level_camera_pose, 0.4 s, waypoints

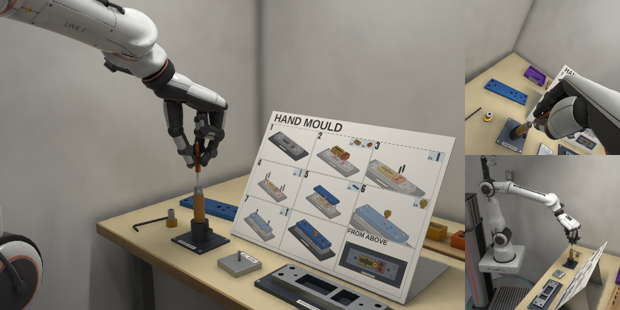R -83 270 977, 4 100 4, 76 -6 64, 0, tips 22 55 177, 34 74 178, 9 77 178, -14 59 83, -31 58 75. Base. Camera 466, -1 26 96, 100 2 0
R479568494504600504576494564000t500500500i500500500m500500500r500500500l500500500 B500500500

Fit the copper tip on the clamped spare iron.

R479569494t500505499i500498500m500496498r500500499l501500500
